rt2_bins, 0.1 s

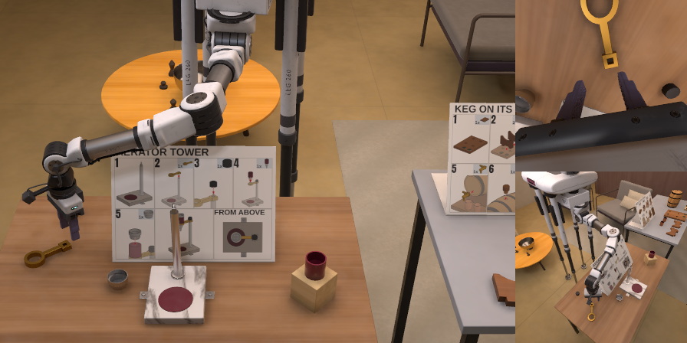R 734 -330 72, 0 0 -100, -67 -74 0, 50. Base. Camera 2090 357 1314, -80 -12 -59, -16 99 2

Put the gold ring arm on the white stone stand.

0 127 123 126 128 128 127 139 128 128 128
